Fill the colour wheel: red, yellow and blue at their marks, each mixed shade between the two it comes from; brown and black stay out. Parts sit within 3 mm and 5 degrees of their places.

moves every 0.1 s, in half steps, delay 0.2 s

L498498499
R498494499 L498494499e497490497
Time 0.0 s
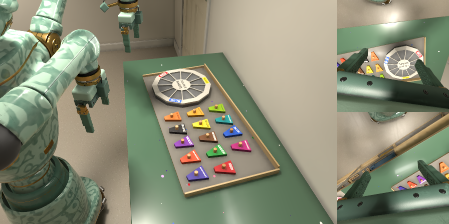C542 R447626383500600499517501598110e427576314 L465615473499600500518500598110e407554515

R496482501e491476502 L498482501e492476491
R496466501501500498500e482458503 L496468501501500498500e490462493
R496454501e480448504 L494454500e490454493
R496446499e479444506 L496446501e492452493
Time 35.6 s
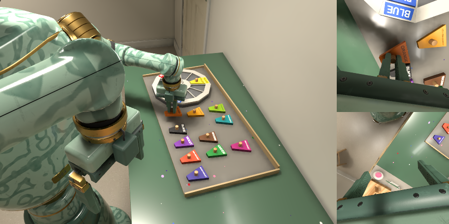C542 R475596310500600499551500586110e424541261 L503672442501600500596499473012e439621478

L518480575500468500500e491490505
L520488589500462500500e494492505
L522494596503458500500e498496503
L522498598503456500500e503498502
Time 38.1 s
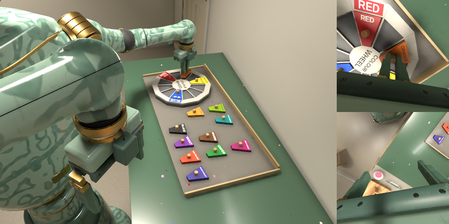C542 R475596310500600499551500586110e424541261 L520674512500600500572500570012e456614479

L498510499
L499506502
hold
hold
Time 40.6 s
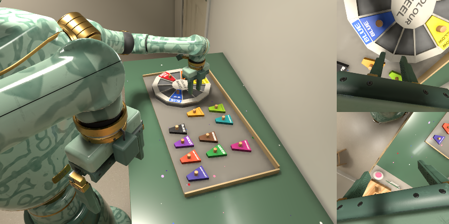C542 R475596310500600499551501586110e424541261 L529670460500600501583499556035e459615478

L520498396500510500500e553492481
L519498398498510499500
L520498399497510500500
L520500396497510500500e556518455
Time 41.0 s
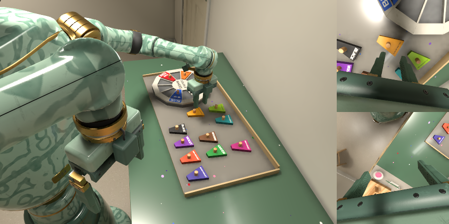C542 R475596310500600499551501586110e424541261 L532670440500600501586499551035e470613474

L520498399498510499500e549532444
L520498396498510499500e548534436
L519500401498508499500e543534432
L517504407498508499500
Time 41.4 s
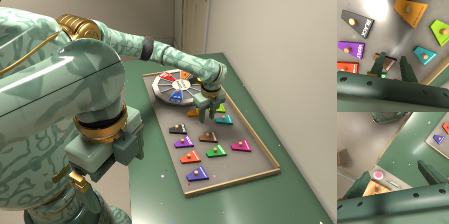C542 R476596310500600499551501586110e424541261 L537670415500600501590500543035e482619462

L513508419498508499500
L512512436498506499500
L507516455500504500500
L502514474500504500500
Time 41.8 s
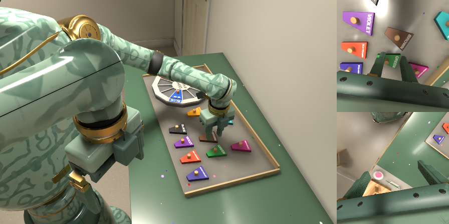C542 R476596310500600499551501586110e424541261 L540672399500600500592500539035e488625448

L501510486
hold
hold
hold
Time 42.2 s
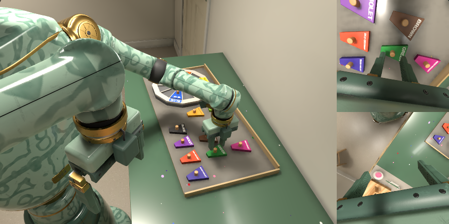C542 R476596310500600499551501586110e424541261 L541674393500600500593500537035e489627444

hold
L499514502
L496528502
L496528502
L499520502
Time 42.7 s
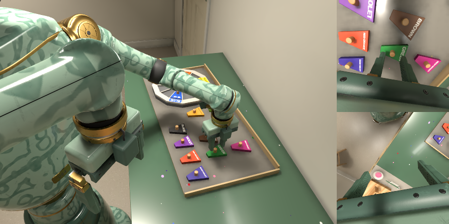C542 R475596310500600499551500586110e424541261 L541678393500600500593500537035e488628444

L500512500
L498504499500500500466
hold
L499500502
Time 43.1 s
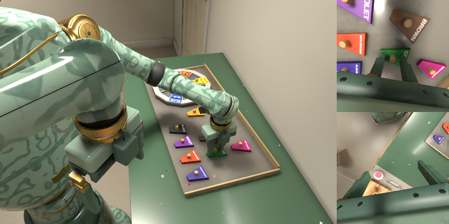C542 R476596310500600499551500586110e424541261 L541681393500600500593500537026e487629443

hold
L500496500
L500474500
L500452503e508486509
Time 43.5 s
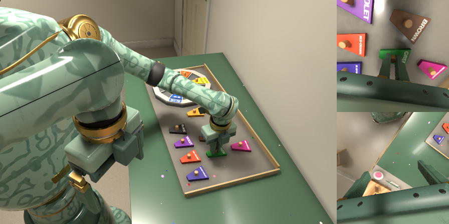C542 R475596310500600499551500586110e424541261 L540681394500600500593500537011e487629443

L497448513500504500500
L495456526500510500500
L493466548500518500500
L490476568499526502500
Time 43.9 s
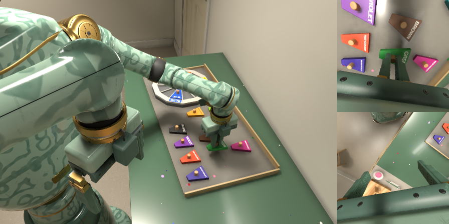C542 R475596310500600499551500586110e424541261 L540671397501600500594499533011e489625448

L488484587499534502500
L485490597502538501500e458474566
L483496603502540501500e454476563
L485498605502540501500e450476558
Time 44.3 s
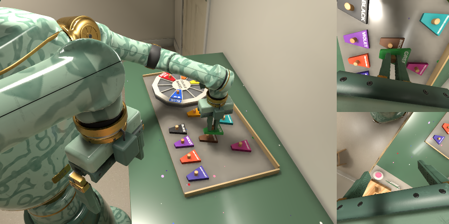C542 R476596310500600500551500586110e424541261 L537667417501600499600499505011e482618462

L485498605500540500500e449480549
L483500603502540501500e448492538
L483500603502540501500e449504526
L483500606502540501500e450510519
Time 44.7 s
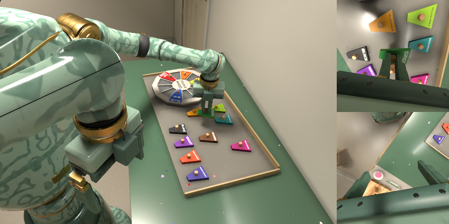C542 R475596310500600500551500586110e424541260 L534667437500600499598499478011e471615473

L482500605502540501500e453514512
L481502602502538501500
L483502601502538501500
L484502592502536501500
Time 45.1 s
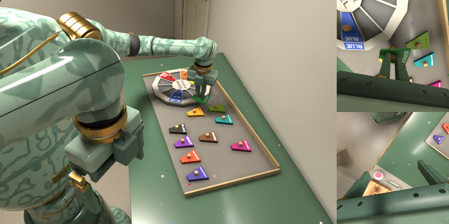C542 R475596310500600500551500586110e424541261 L531667460500600499586499450011e461617476

L485510575502528501500
L489518557503520500500
L492524537501514498500
L495524519500508500500
